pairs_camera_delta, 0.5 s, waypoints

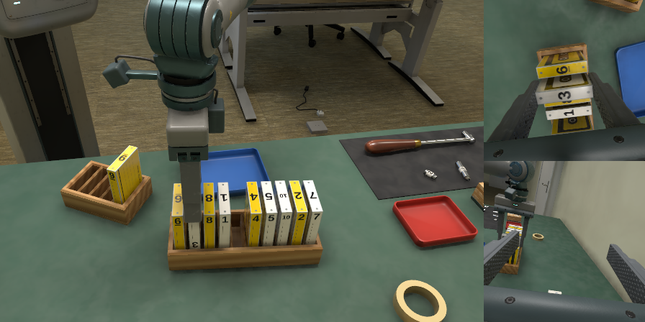R -412 -28 366, 99 16 -1, -10 52 -85, 128. L -73 51 598, -4 77 63, -9 -63 77, 69. Camera 1327, 5 -77 -63

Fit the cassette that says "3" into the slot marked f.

R: position x=+0 y=+0 z=+0 rotation rx=-0.1 ry=+0.0 rz=+0.0 | L: position x=+20 y=-77 z=-62 rotation rx=+0.1 ry=+0.0 rz=+0.0 grip=-10
